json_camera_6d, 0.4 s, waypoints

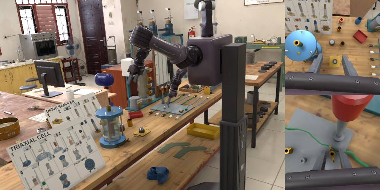R 225 66 2296, -33 88 33, 18 -29 94, 32. L -67 -89 1668, -32 77 56, 63 -27 73, 50. Base. Camera 759, -8 -96 -28
{"right": {"position": [0.225, 0.066, 2.296], "rotation": [-0.928, -0.367, 0.063, 0.178, -0.289, 0.941], "gripper": 0.032}, "left": {"position": [-0.067, -0.089, 1.668], "rotation": [-0.709, -0.584, 0.396, 0.629, -0.269, 0.729], "gripper": 0.050}, "base": [0.000, 0.000, 0.000]}

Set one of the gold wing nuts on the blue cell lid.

{"right": {"position": [0.225, 0.066, 2.296], "rotation": [-0.927, -0.370, 0.059, 0.177, -0.295, 0.939], "gripper": 0.000}, "left": {"position": [-0.067, -0.089, 1.668], "rotation": [-0.709, -0.584, 0.396, 0.629, -0.269, 0.729], "gripper": 0.050}, "base": [0.000, 0.000, 0.001]}
